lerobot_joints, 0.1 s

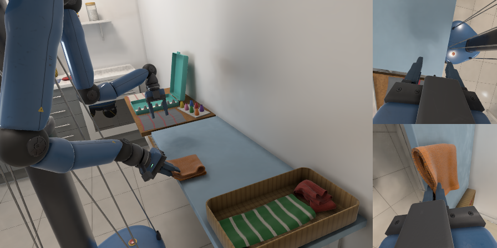R joints -46 -36 100 -57 -41 -7, 311 -153 21, 76 -1 -65, 65 0 76, 10. L joints 21 -8 109 25 -109 -104, 365 230 111, 0 -42 -91, -100 0 0, 60. Torso joints 808. Base. Camera 144 -899 540, 27 88 -40, 93 -34 -11
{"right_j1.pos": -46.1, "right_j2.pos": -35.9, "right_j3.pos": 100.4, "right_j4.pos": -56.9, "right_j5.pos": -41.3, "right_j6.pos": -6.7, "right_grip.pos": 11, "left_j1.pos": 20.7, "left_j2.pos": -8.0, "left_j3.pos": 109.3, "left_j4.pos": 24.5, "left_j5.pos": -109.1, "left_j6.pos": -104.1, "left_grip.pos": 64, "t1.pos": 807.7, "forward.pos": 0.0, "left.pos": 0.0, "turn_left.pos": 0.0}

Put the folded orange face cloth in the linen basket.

{"right_j1.pos": -38.5, "right_j2.pos": -36.3, "right_j3.pos": 106.5, "right_j4.pos": -43.6, "right_j5.pos": -40.6, "right_j6.pos": -24.9, "right_grip.pos": 6, "left_j1.pos": 20.8, "left_j2.pos": -8.0, "left_j3.pos": 109.3, "left_j4.pos": 24.5, "left_j5.pos": -109.1, "left_j6.pos": -104.2, "left_grip.pos": 64, "t1.pos": 807.7, "forward.pos": 0.0, "left.pos": 0.0, "turn_left.pos": 0.0}
